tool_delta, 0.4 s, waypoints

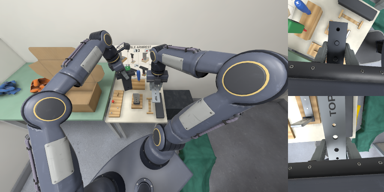R 69 458 401, 0 100 0, 100 0 0, 43. L -109 405 460, 31 94 13, 38 0 -92, 36. Base. Camera 697, 0 80 60, 100 0 0

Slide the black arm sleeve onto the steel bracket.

R486513489500499500490 L531550520485500542489 B500500500
